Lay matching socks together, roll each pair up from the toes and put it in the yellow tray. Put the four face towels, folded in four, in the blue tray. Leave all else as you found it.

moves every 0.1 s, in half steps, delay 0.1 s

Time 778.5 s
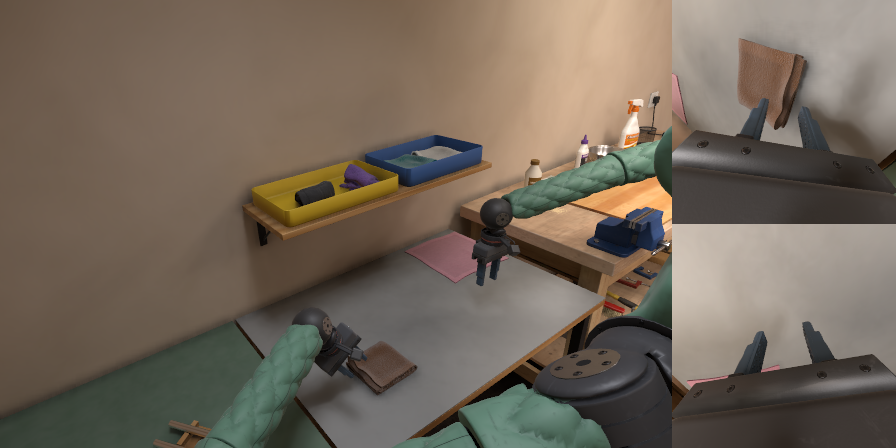C526 R603688528494600496418493443051e727596529 L502699459542585531431552450043e443645320

hold
hold
hold
R469502475499500502500
R435506452498500504500e425500530
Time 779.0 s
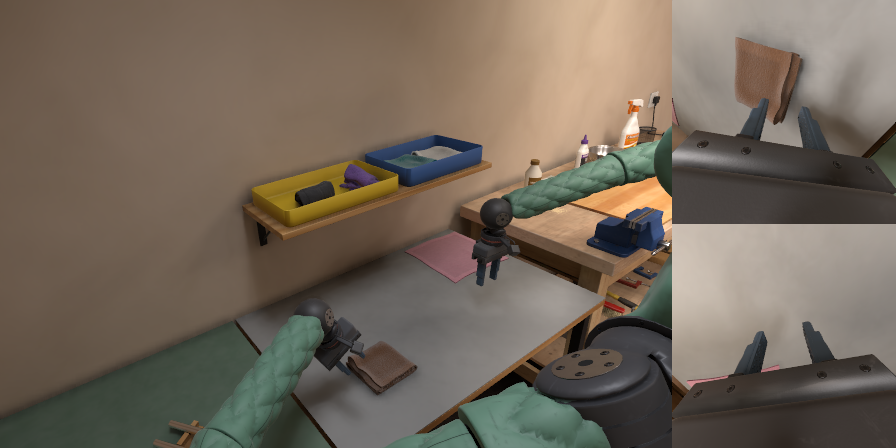C526 R603688528494600496418493443051e727596529 L500696458538588528429548448043e443643322

R420510442498500504500e402498534
R417508443498500504500e401500531
R422508442497498503500e403506527
R424506443496498505500e409508523
R424508443e403510521
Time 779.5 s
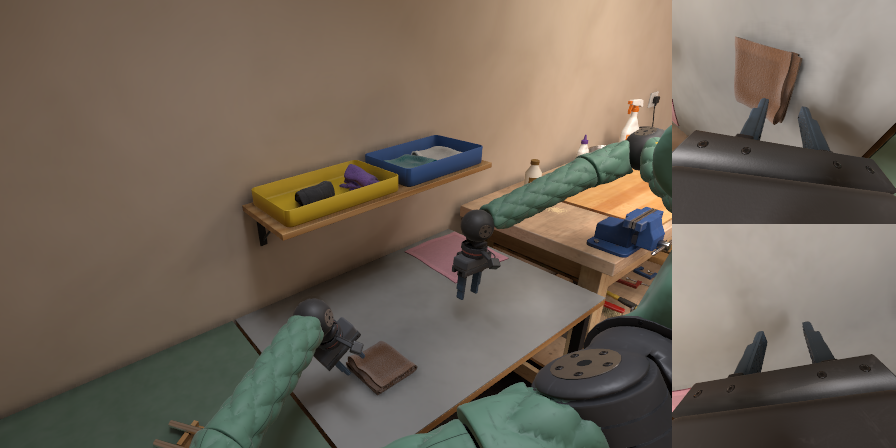C526 R583691514492600494419490443051e706595537 L500696458538588528429548448043e443643322

R424508443498500504500e400512518
R420508442498498506500e402514514
R422510442e403516510
R424508443498500504500e405518507 L503496499
R426508444498500506500e404516502
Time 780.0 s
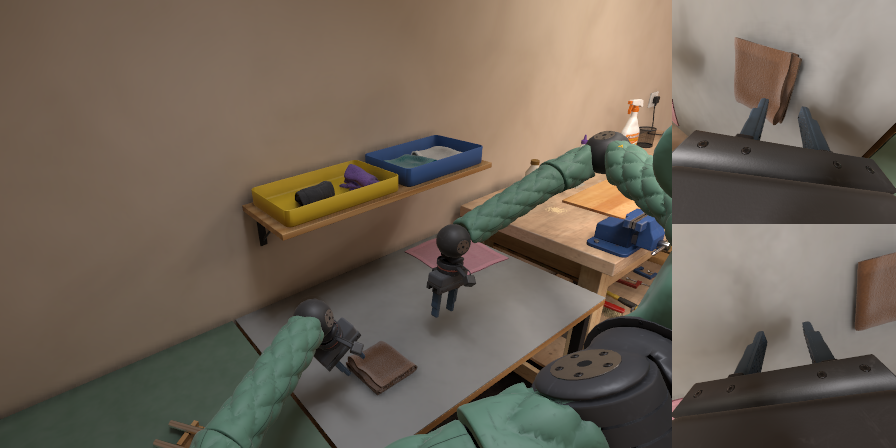C526 R562694499489599492420486442051e681597541 L500697458538588528429548448043e443644322

R429514447e409522500
R428518449498500504500e405524496 Le500498511
R430522450497500503500e412532494 L503498499499500502500
R428520449497498503500e407526490
R430524448498498504500e408532487
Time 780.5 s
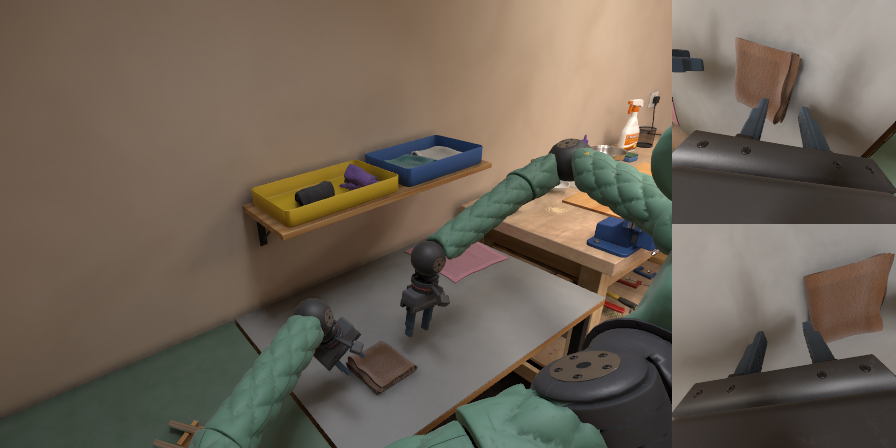C526 R542698486486599490420483442051e657601541 L500696458538588528429547448043e442643322

R433518453e417526486
R459524468498500504500e447534492
R487520490498500506500e484526498
R504520500
R506522500498500504500
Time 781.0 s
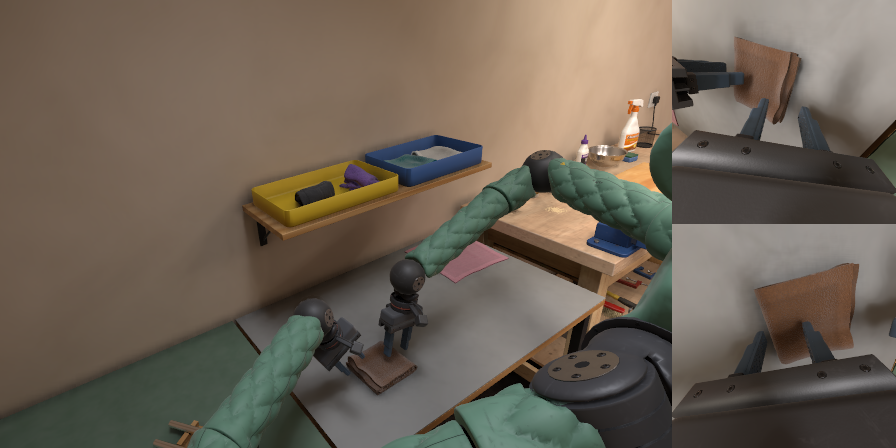C526 R528705477484598488421480442051e642607538 L500696458538588528429547448043e443643322

R503522499497500503500
R500522500497500503497
R498512499498500504500
R499504497498500506496
R500498496495500507496
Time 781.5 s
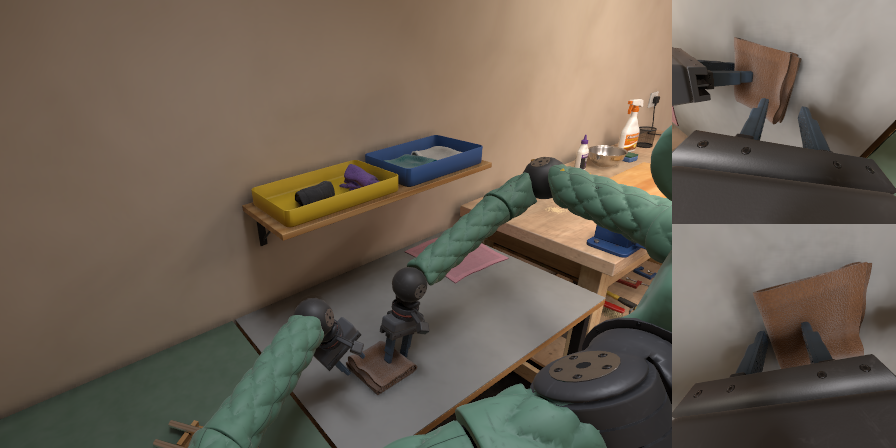C526 R528711477481597486422477442048e643612538 L500696458538588528429547448043e443643322

R500498496495500507496
R499498497495500507496
R497498497496500505496
R498498495496500505496
R498498495496500505496
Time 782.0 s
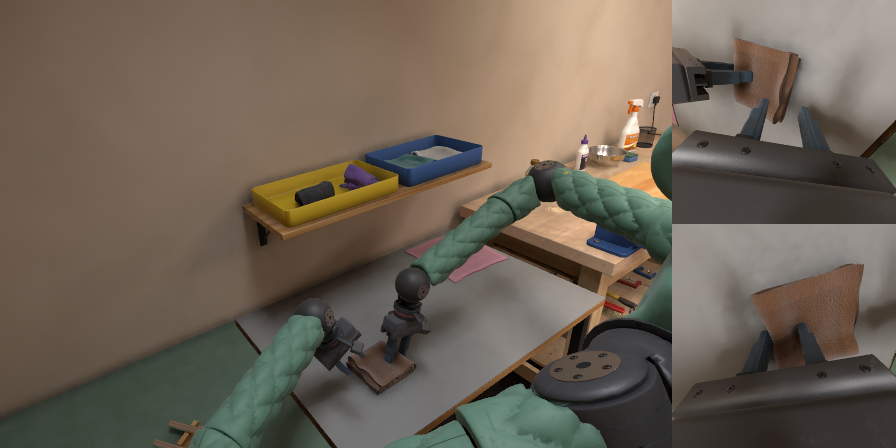C526 R527711476476595482423470443038e646615539 L500696458538588528429547448043e443643322

R500498496498500506496
R499496497498500504496
R499496497499500502496
R499496497500500500496
R499498497500500500496
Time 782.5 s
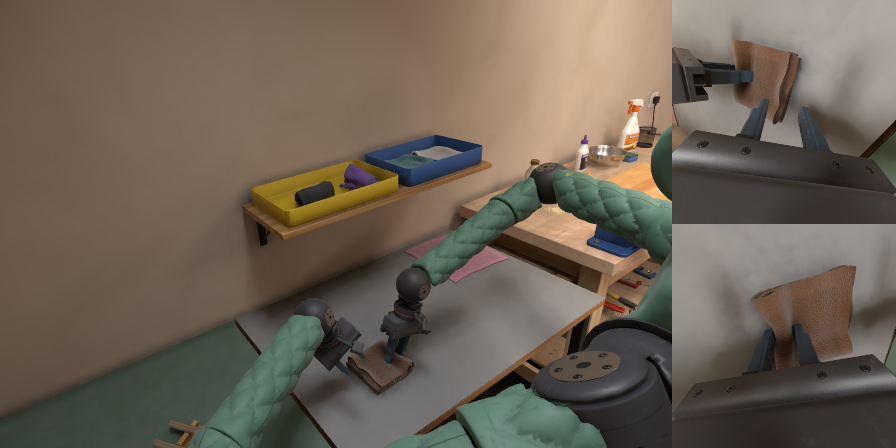C526 R526711475473594480424467444029e647616539 L500696458538588528429547448043e442643322

R497496497499500502496
R500496496499500502496
R500496496499500502496
R496496494500500500496
R492494493500500500496e480498496
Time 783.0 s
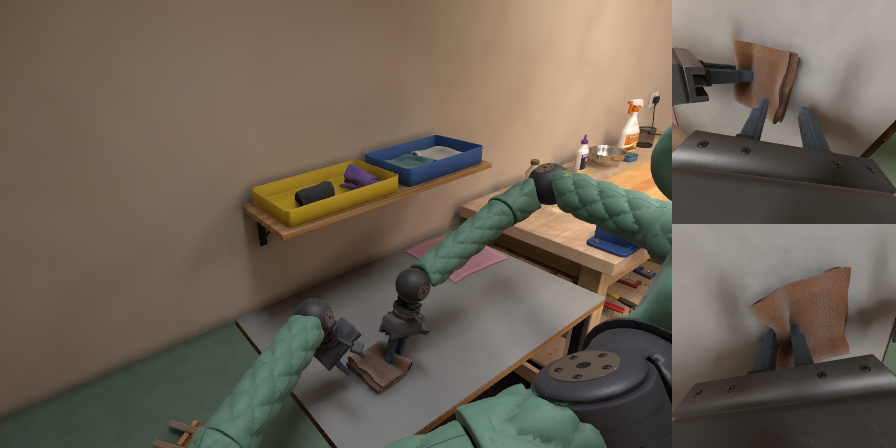C526 R525711474472594480424466444020e647617539 L500696458538588528429547448043e442643322

R494494493500500500496
R499496497500500500496
R503500499
R503498499500500500496
R503498499
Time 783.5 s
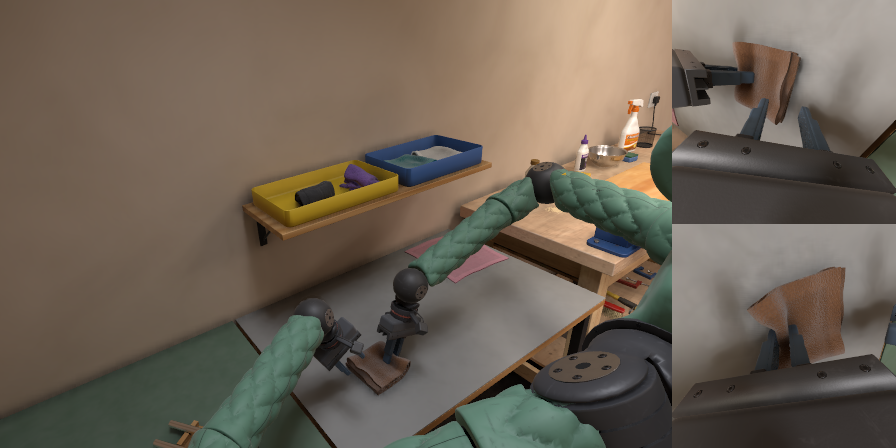C526 R524710473472594480424466444015e645616539 L500696458538588528429547448043e442643322

R503498499500500500506
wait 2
R504498500
hold
R504498500
hold
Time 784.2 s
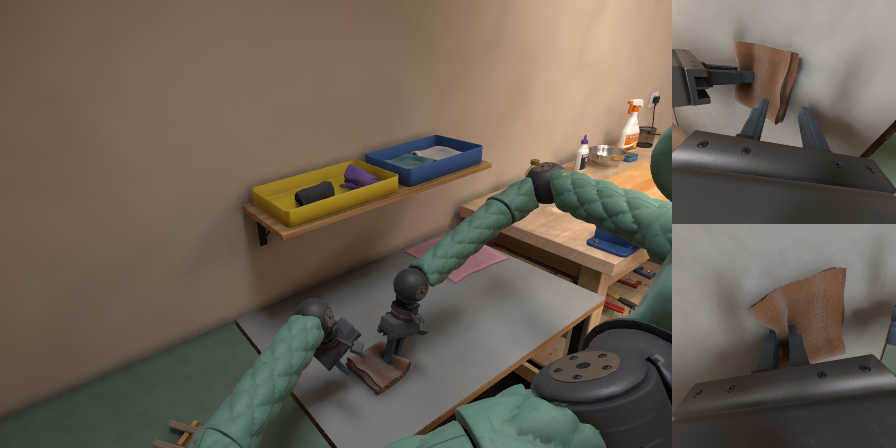C526 R524710473472594480424466444014e645616539 L500696458538588528429547448043e442643322

hold
hold
R503484499503500497500
R501468498505500493500
R499458497505500493500
R499458497505500493500
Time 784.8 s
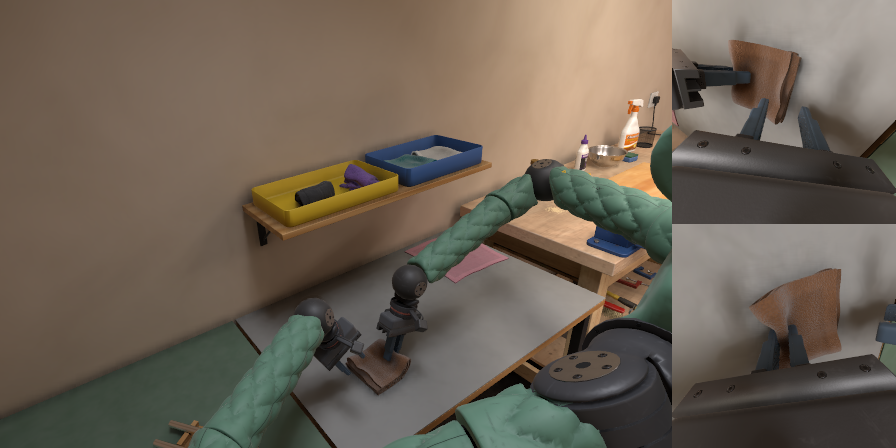C526 R524706473475595481423469444014e644613538 L500696458538588528429547448043e443643322

R501458498507500492500
R501458498507500492500e474466494
R503454499506500491500e474462494
R506448500506500490500 Le501506507
R507444503509500489500
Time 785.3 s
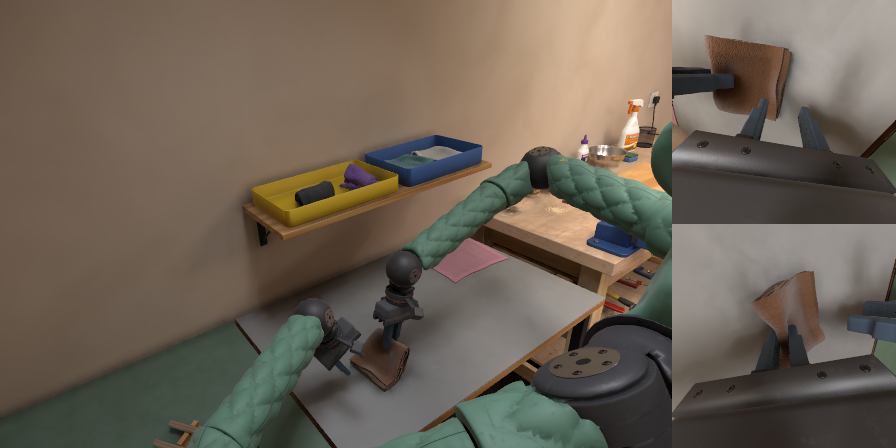C526 R523695473482597487422478442014e640604537 L500696458538588528429547448043e443642322

R507450503509500489500e478464491
R505442504508500490500e480456492
R511446505506500490500e484460491
R520436519506502491500e504456495
R531428534505504493500
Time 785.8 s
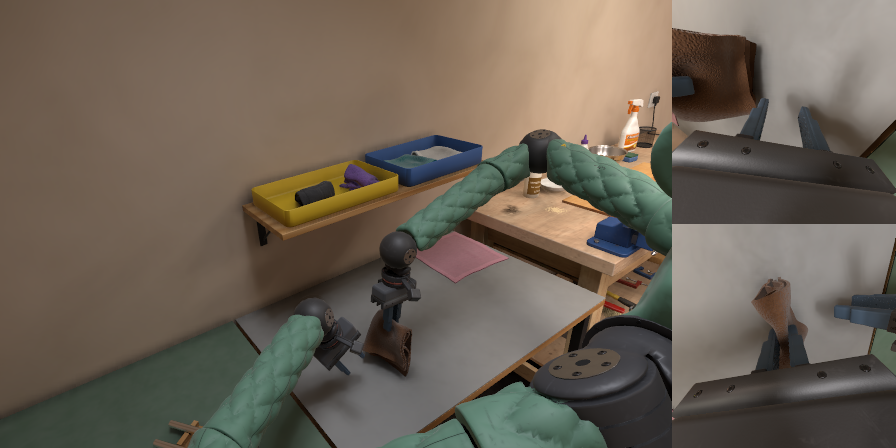C526 R525682474491599494420489441013e637592536 L500696458538588528429547448043e443643322

R537420543505504493500
R537426541505504493500
R524450527
hold
hold
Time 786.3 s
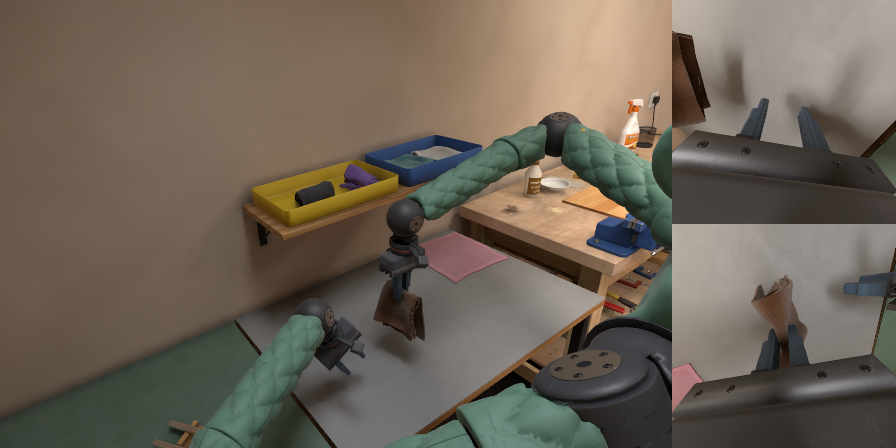C526 R532666483495600497418494443013e647581536 L501696458538588528429547448043e443643322

hold
R503496499500500500506
R504496500
hold
hold
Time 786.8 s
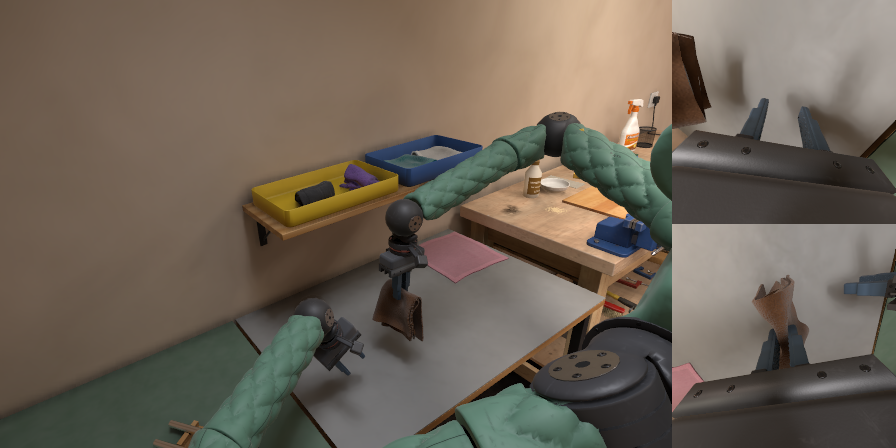C526 R532666483495600497418495443013e647581536 L500696458538588528429547448043e443643322

hold
hold
hold
hold
hold
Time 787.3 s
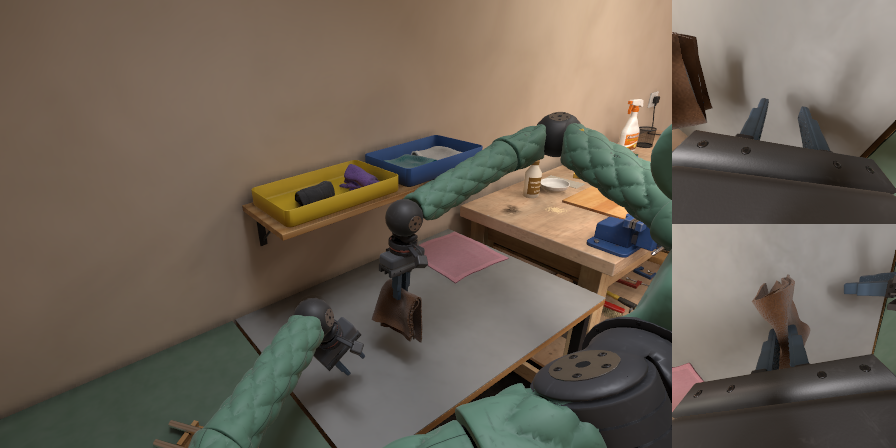C526 R532666483495600497418495443013e647581536 L500696458538588528429547448043e443643322

hold
hold
hold
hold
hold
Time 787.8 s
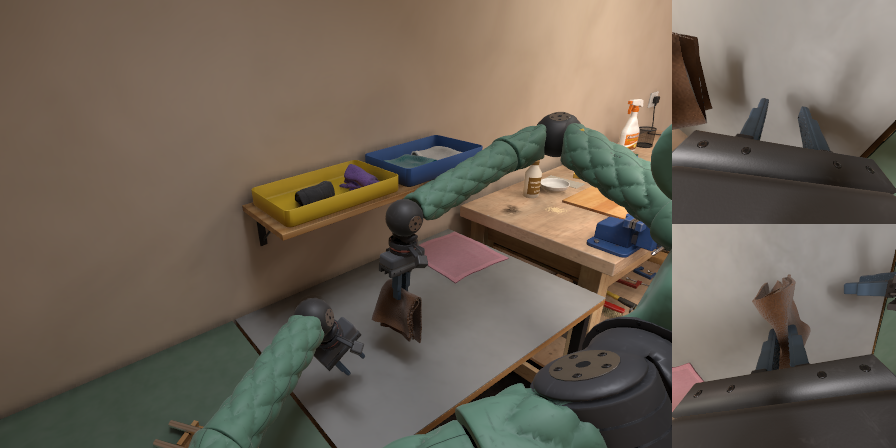C526 R532666483495600497418495443013e647581536 L500696458538588528429547448043e443643322

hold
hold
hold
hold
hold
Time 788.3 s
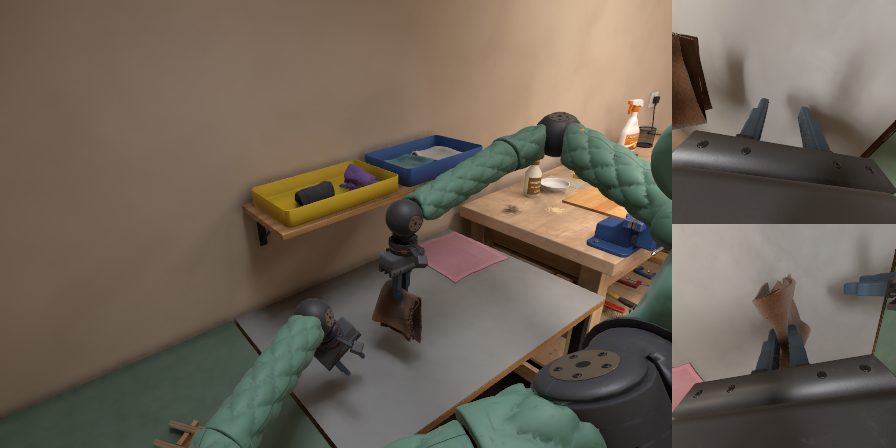C526 R532666483495600497418495443013e647581536 L500696458538588528429547448043e443643322

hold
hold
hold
R520462519e523488503
R535428540501500503500e552474504
R544408550e568470504
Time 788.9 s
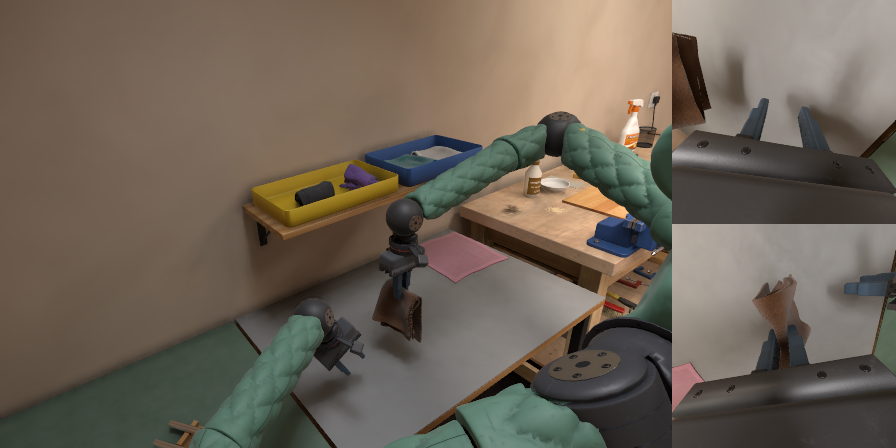C526 R533664485496600497418495443013e649580536 L500696458538588528429547448043e443643322

R546414547499500502500e560476501
R541414547e561472499
R539414546501500503500
R541414547
R543412548501500503500
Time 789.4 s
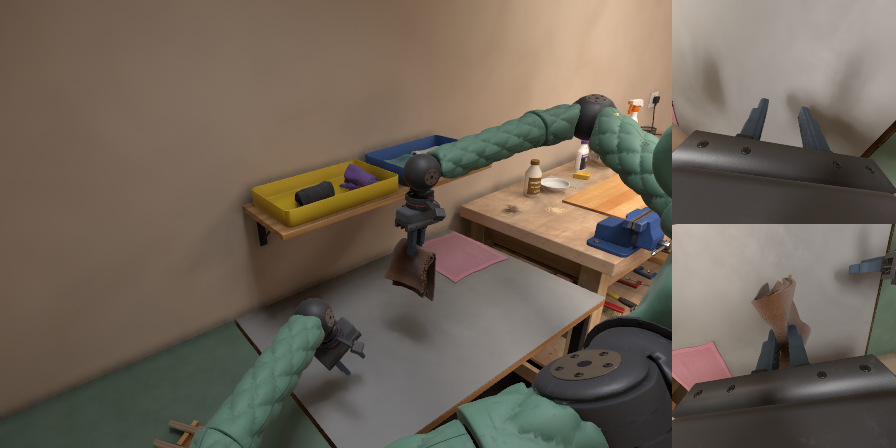C526 R544641498493600497418492443013e668570536 L500696458538588528429547448043e443643322

R545412549e554480494
R545414549501502503500e553478491
R538418546e542486493
R535422547501500503500e535490493
R533424546501500503500e533488492
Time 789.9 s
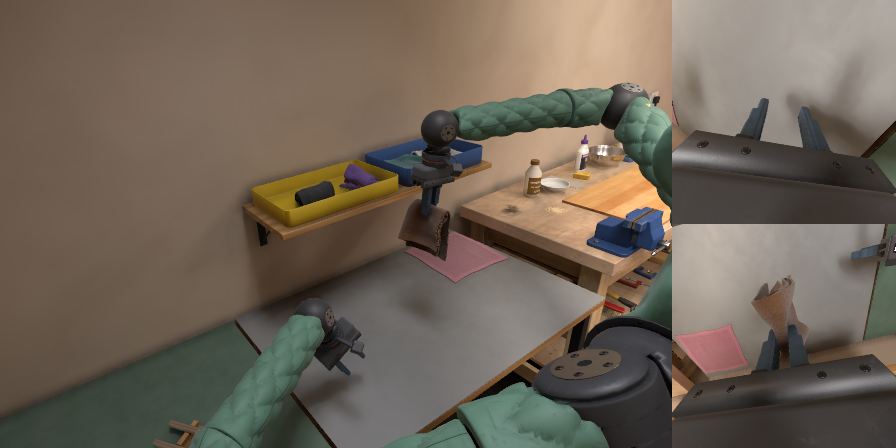C526 R555619510490599498418491443013e685565534 L501696458538588528429547448043e443643322

R533426546500500504500e531492493
R534424544500500504500e529490492
R534424544
R534424544503502503500
R533424546502502505500
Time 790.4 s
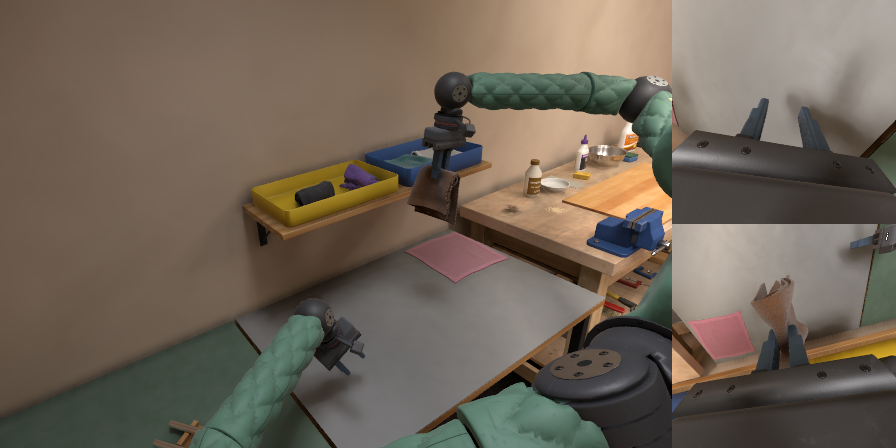C526 R563599522487599498419488443013e696561531 L500696458538588528429547448043e443643322

R534426544e518490492
R531428545500500504500e509488493
R517440554e496492498
R500456563499500502500e479498504
R490462567499500502500e467498506
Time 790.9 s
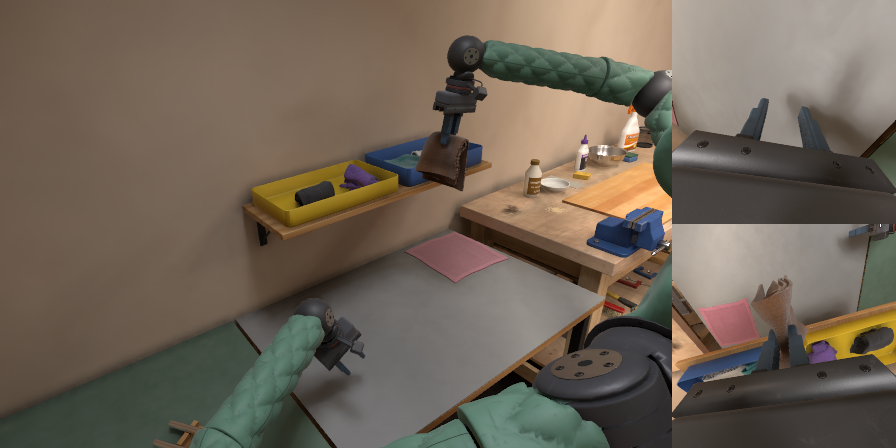C526 R570581535483599499419486443013e702558528 L500696458538588528429547448043e443643322

R490462567498500504500e467500506
R492462568e465498505
R491466565498500504500e461498506
R480476565498500504500e449500509
R469488565497500503500e437504511
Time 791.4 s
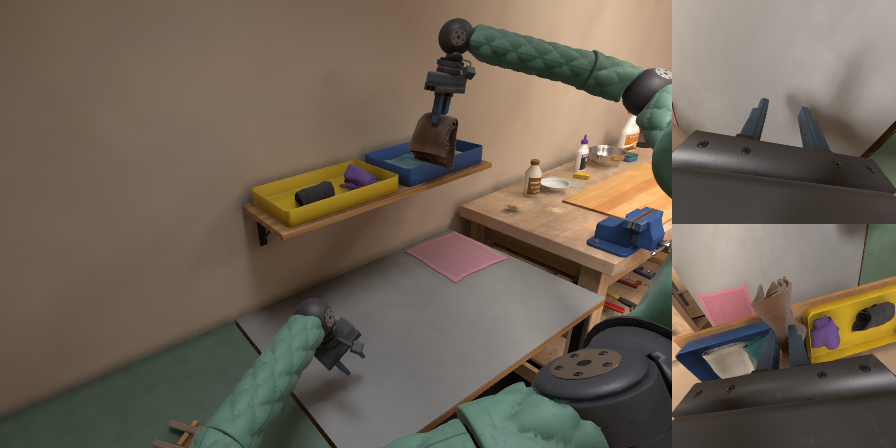C526 R567572554481598497419483444013e696556529 L500696458538588528429547448043e443643322

R462498567495500502500e430508513
R461500568e426510511
R463498565497500503500e425508509
R466498562496500505500e425510509
R476508553494500504500e436516509
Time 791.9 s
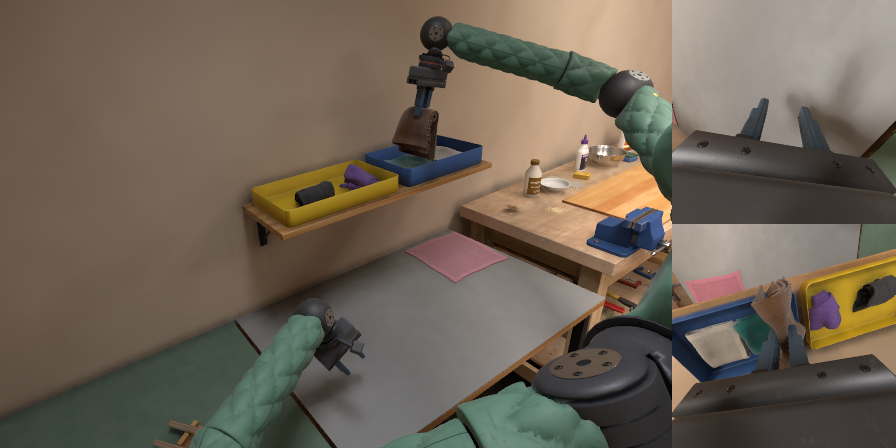C526 R557571572480598493420479444013e681557531 L500696458538588528429547448043e443643322

R485520543494500504500e449522509
R488528540494500504500
R491528539494500504500
R489530539493498501500
R491528537492498503500
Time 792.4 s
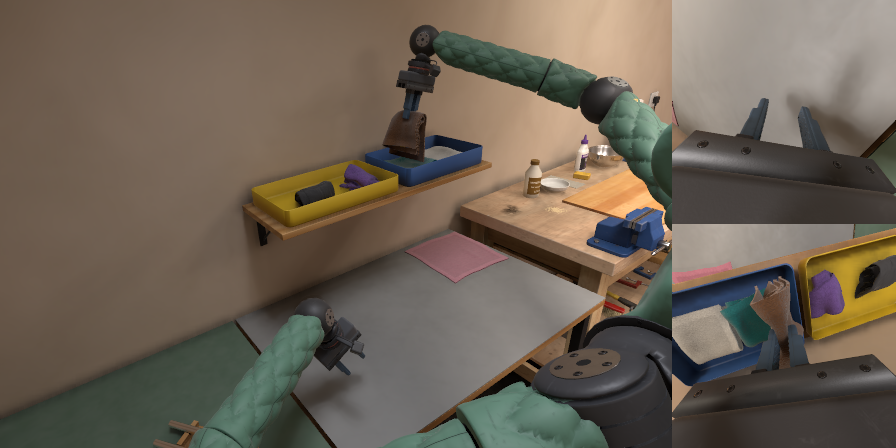C526 R552576584477596487421473445013e672561533 L500696458538588528429547448043e443643322

R505524530494500504500
R525520523498500506500
R534516518497500507500
R536518517495500507500e506522507
R532518517495500507500
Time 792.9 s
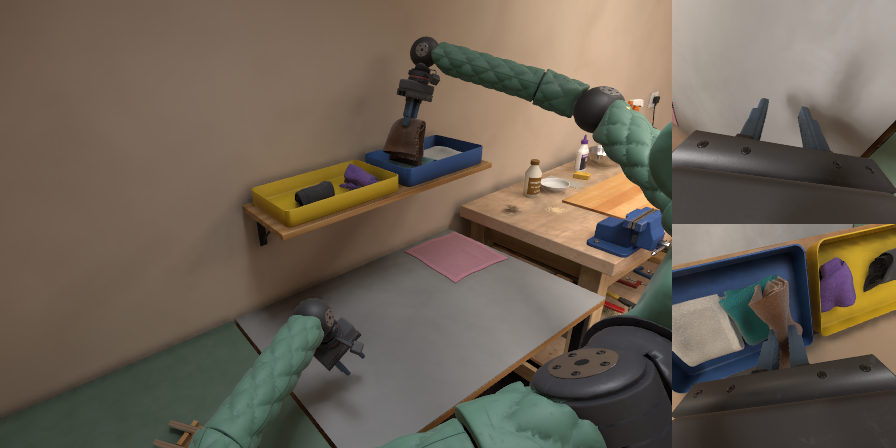C526 R554583592474595482422468446013e671567535 L500696458538588528429547448043e443643322

R531518519496500505500
R530516521496500505500
R532512522496500505500
R537510521497500507500 L503498499
R537508520497500507500
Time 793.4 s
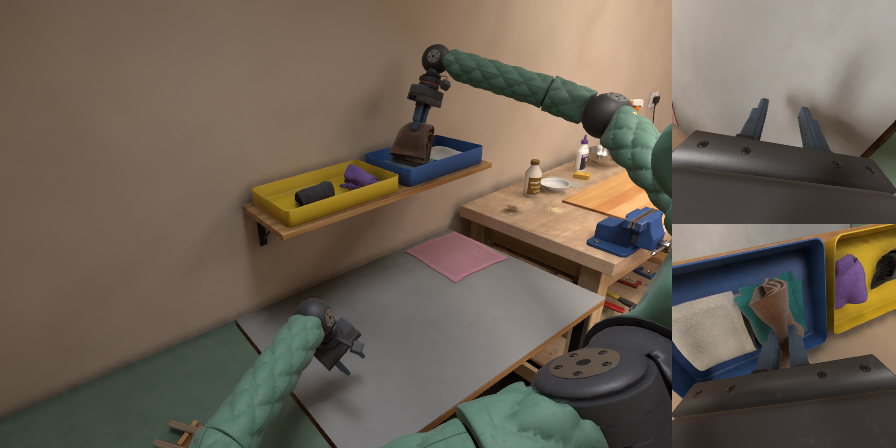C526 R561588598469593478424462447013e677571536 L500696458538588528429547448043e443643322

R536508519496500505500e499514502
R535508521496500505500
R531508519496500505500
R529508518
R529508518498500504500
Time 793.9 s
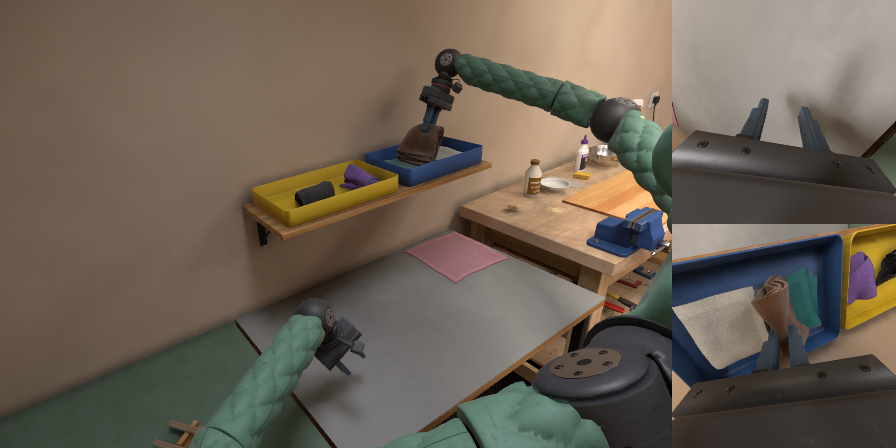C526 R570591604465590475426457448013e683575537 L501696458538588528429547448043e443643322

R532506517498500506500
R532506517498500506500
R528506516497500503500
R518504509
R508500501499500502500
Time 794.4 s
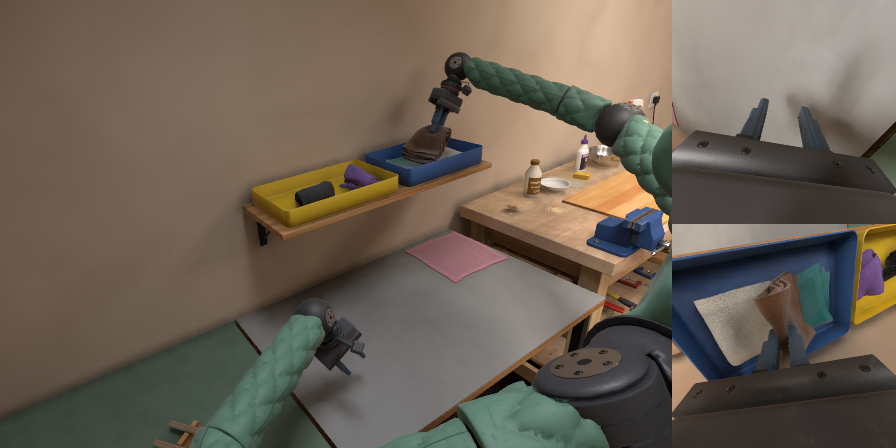C526 R578594609462588473427453449013e687578537 L501696458538588528429547448043e443643322

hold
hold
hold
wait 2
R500496496
hold
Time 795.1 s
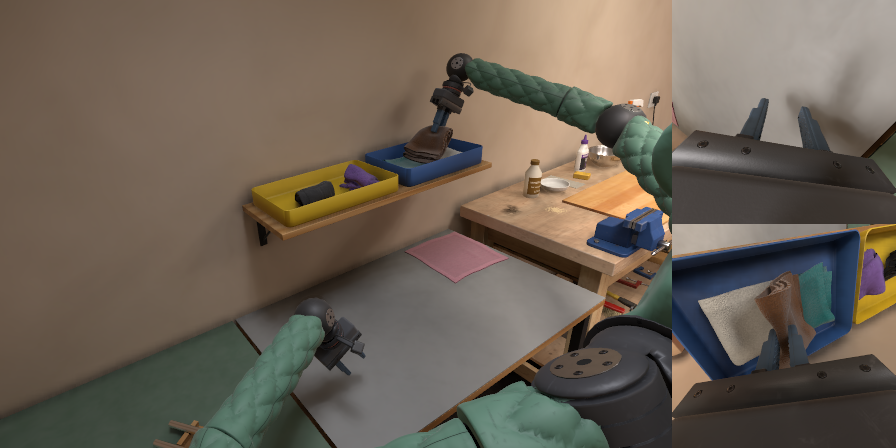C526 R579595610461588473428453450013e688579537 L501696458538588528429547448043e443643322

hold
hold
hold
R515506506498500504500e483504504
R526514515495500507500
R533518520494500509500
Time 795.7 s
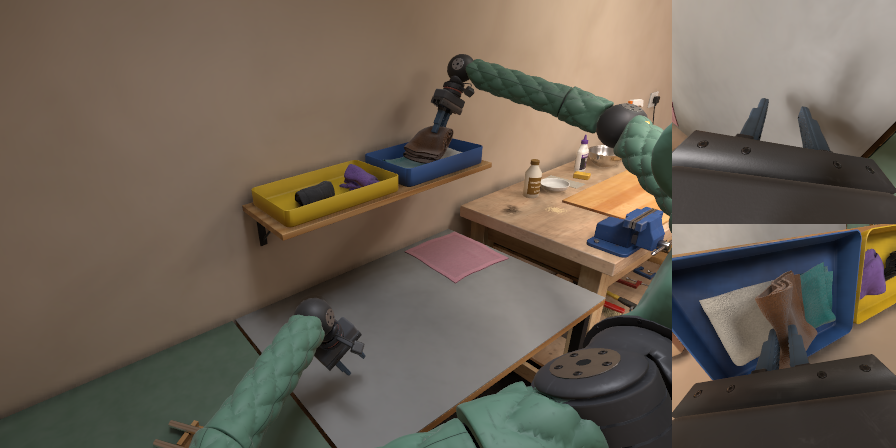C526 R580596610460587472428452450013e689578537 L501696458538588528429547448043e443643322

R531520519494500509500
R528520516494500509500
R524522514494500509500
R521524511494500509500
R520524510494500509500
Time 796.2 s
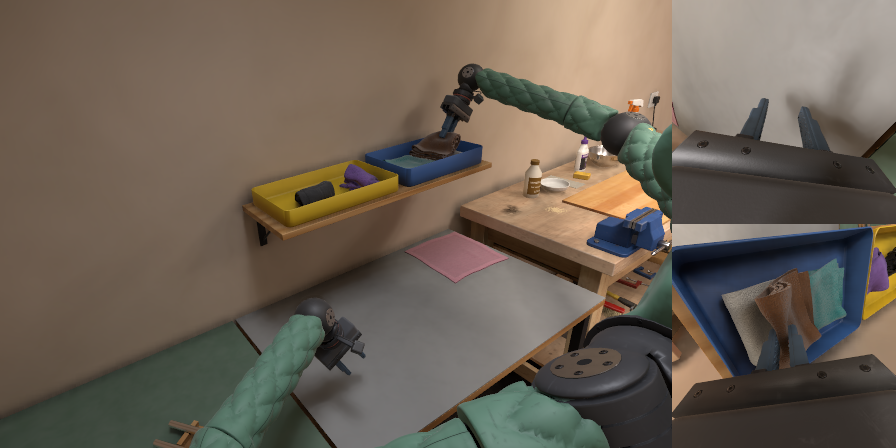C526 R587602616454583468432444452013e693584538 L501696458538588528429547448043e443643322

R516520509495500507500
R513518505
R511514505498500504500
R512514503498500504500
R508508501
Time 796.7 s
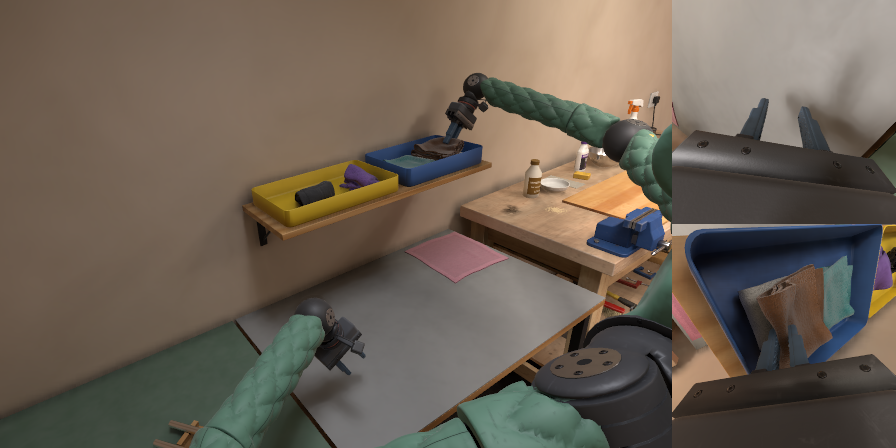C526 R591608618450579465435439454013e695589538 L501696458538588528429547448043e443643322

hold
hold
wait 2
R504500500500500500510
R508502501501500498508
R506500500502502496500e474494505
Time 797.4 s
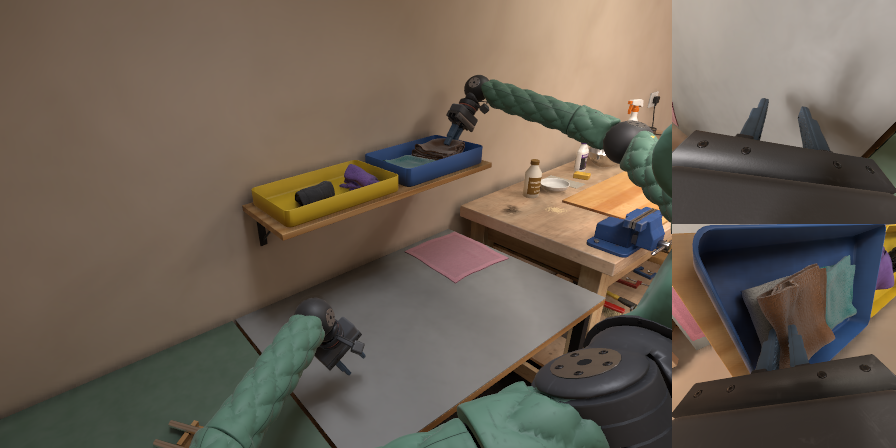C526 R592609619450579465435439454018e696590538 L501696458538588528429547448043e443643322

R502494496503502497506
R496490494503500497500
R496494494502500496513
R494492493
R498492495503500497500
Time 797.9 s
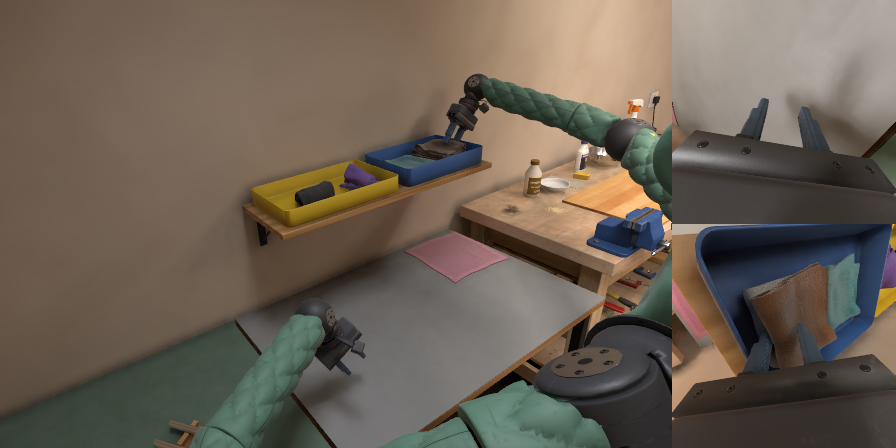C526 R592609619452581467433441454036e695588538 L501696458538588528429547448043e443643322

R503490497505500493500
R510488502506500491500
R512488503508500490500
R511488505508500490503
R511490505506500490500
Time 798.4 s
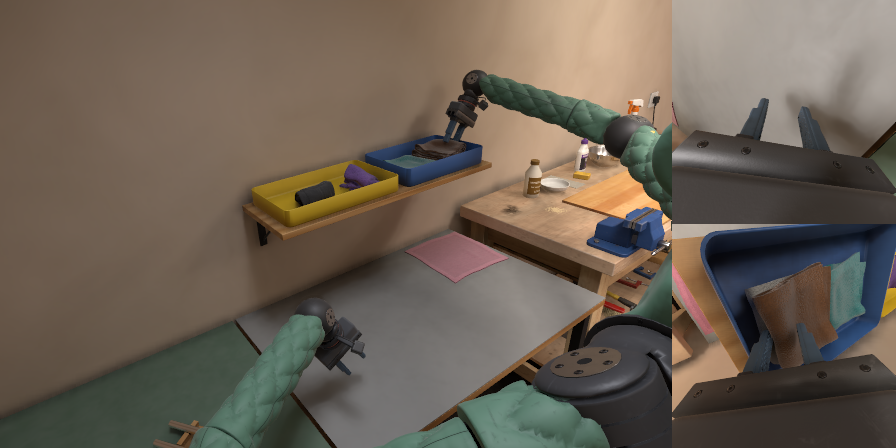C526 R593607619457585470430447452036e695586538 L501696458538588528429547448043e443643322

R511488505506500490500
R511478505509500489500
R511466505510500487500
R512462503510500485500
R512460498510500485500e462466498
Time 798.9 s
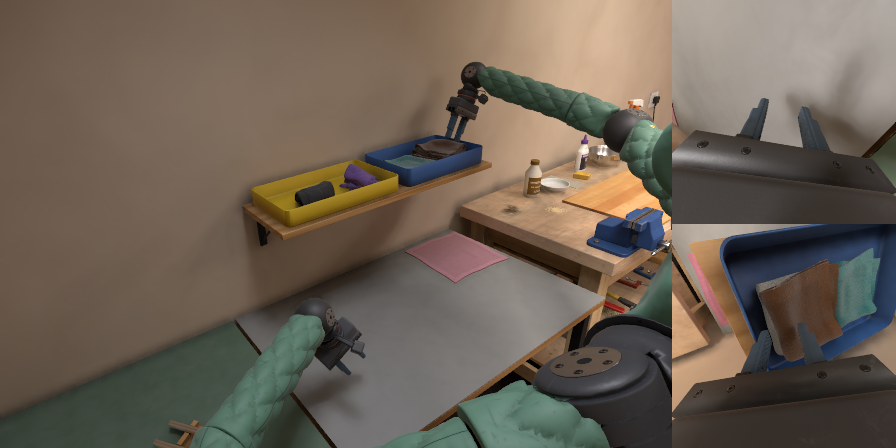C526 R596603622466591476425458448039e693581537 L501696458538588528429547448043e443643322

R505446476517500485500
R501430451522502483500
R500422435525502482500
R500428437522502483500
R499454459513502488500
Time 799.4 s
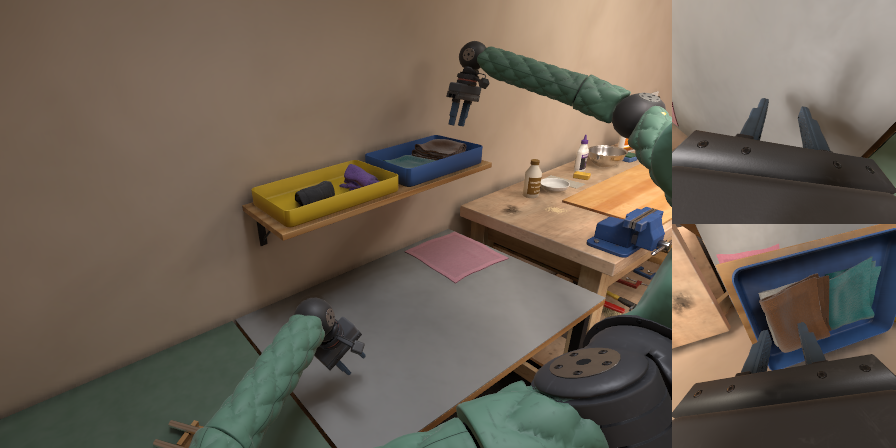C526 R597589614480598492420479444039e697571534 L501696458538588528429547448043e443643322

R500484485
hold
hold
hold
R502494494
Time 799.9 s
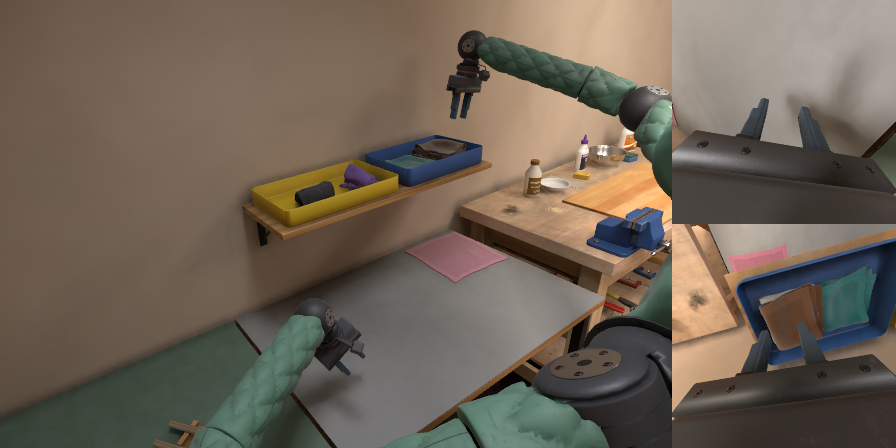C526 R596584610485599498418486444039e698567533 L500697458538588528429547448043e443643322

R503492493
Re482496501
R502496496
hold
hold
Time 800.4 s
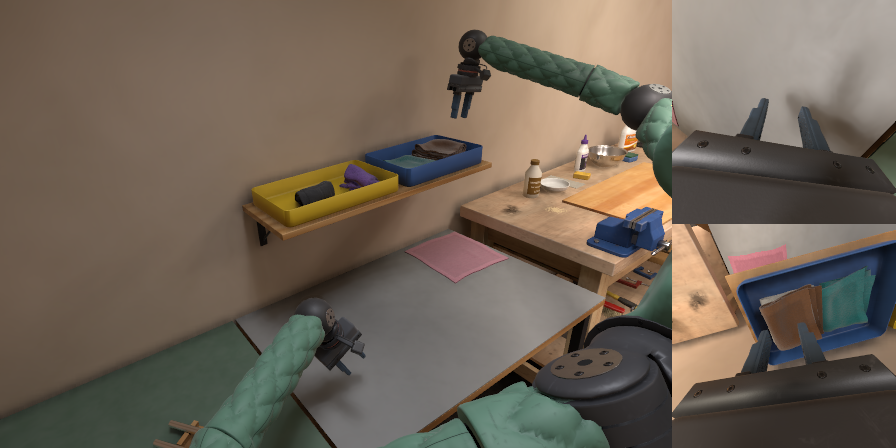C526 R597583609485599498418486444039e699566532 L501696458538588528429547448043e443643322

hold
R524506458503490497504
R545516421506480496507
R559518403507476494500e580522485
R557518402507476494500e572516482
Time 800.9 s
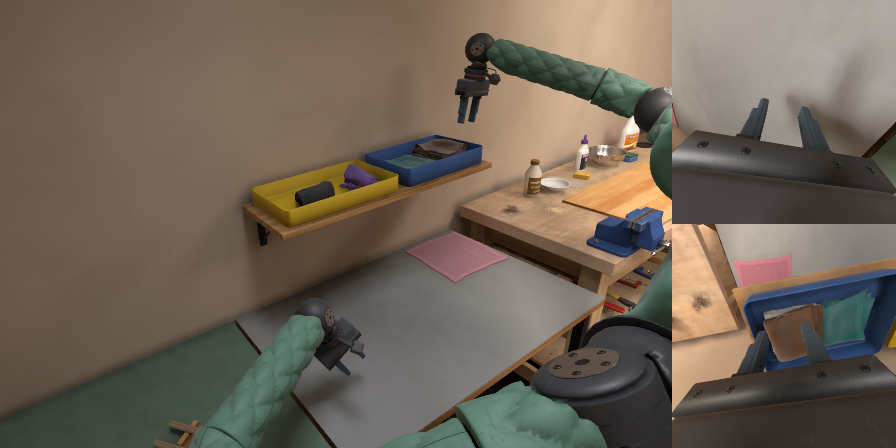C526 R602586599487599499424490436046e708568531 L501696458538588528429547448043e443643322

R554520403507476494500e568520482
R551524406505476493505e563524483
R551522406505476493500e560522481
R550526408505474493500e553522481
R536552426503472493500
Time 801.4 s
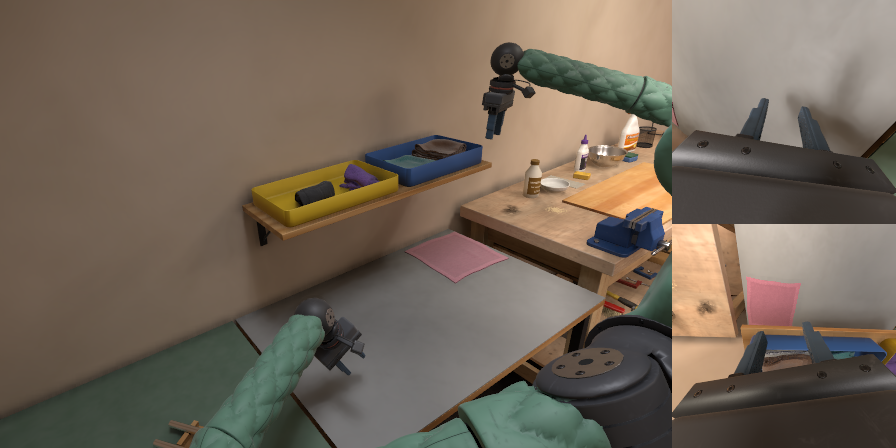C526 R616592574492600504439498421051e730574524 L501696458538588528429547448043e443643322

R518580451499468493505
R508598464496466494500
R506598468497468497500e513534501
R510600465497466497500e513532499
R509596463498466495504e508530501
